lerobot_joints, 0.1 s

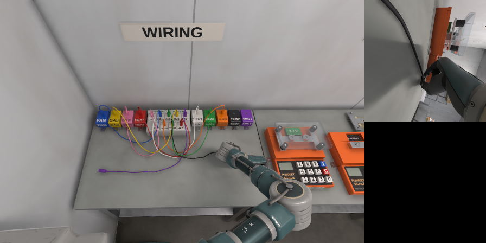R joints 77 63 -116 86 41 -97 76, 404 -536 12, -64 -46 -62, 58 -82 0, 1, tips 15 37 122, 16 61 124, 7 45 63, -10 42 56, -22 41 51. Torso joints 689. Base. Camera 114 -176 910, 54 -2 -84, -2 -100 1
{"j1.pos": 76.9, "j2.pos": 62.8, "j3.pos": -115.7, "j4.pos": 86.3, "j5.pos": 41.0, "j6.pos": -97.0, "j7.pos": 76.0, "grip.pos": 1, "thumb_x.pos": 15.0, "thumb_y.pos": 37.3, "thumb_z.pos": 122.3, "index_x.pos": 16.2, "index_y.pos": 60.6, "index_z.pos": 124.1, "middle_x.pos": 6.8, "middle_y.pos": 45.2, "middle_z.pos": 62.6, "ring_x.pos": -9.7, "ring_y.pos": 41.6, "ring_z.pos": 56.5, "little_x.pos": -21.8, "little_y.pos": 41.3, "little_z.pos": 51.3, "t1.pos": 689.0, "forward.pos": 0.0, "left.pos": 0.0, "turn_left.pos": 0.0}

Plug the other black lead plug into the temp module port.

{"j1.pos": 77.6, "j2.pos": 63.3, "j3.pos": -115.5, "j4.pos": 87.1, "j5.pos": 41.2, "j6.pos": -97.7, "j7.pos": 75.4, "grip.pos": 0, "thumb_x.pos": 18.9, "thumb_y.pos": 62.1, "thumb_z.pos": 110.4, "index_x.pos": 21.3, "index_y.pos": 34.3, "index_z.pos": 111.0, "middle_x.pos": 6.8, "middle_y.pos": 45.2, "middle_z.pos": 62.3, "ring_x.pos": -10.7, "ring_y.pos": 42.6, "ring_z.pos": 55.5, "little_x.pos": -21.5, "little_y.pos": 41.5, "little_z.pos": 51.1, "t1.pos": 689.0, "forward.pos": 0.0, "left.pos": 0.0, "turn_left.pos": 0.0}
